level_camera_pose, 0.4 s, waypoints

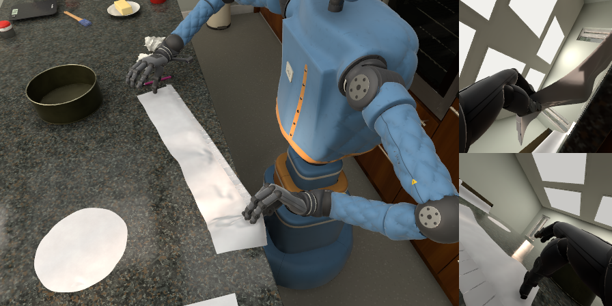R -303 738 984, -35 68 -64, -32 -73 -60, 96, tips 14 -17 118, 29 106 123, 6 107 125, -18 107 121. L 40 716 449, -83 22 -51, 38 89 -24, 0, tips 15 -39 124, 24 -49 124, 6 -51 125, -13 -47 121. Camera 794, -1 74 67, 100 1 0
R424685496465568436468427440096t500500500i500500500m500500500r500500500 L510679362417522449538589476000t500500500i500500500m500500500r500500500

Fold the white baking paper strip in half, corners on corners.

R426686493467566433470425441096t506499501 L501670362418519446548574453000t503485496i499507497m500504498
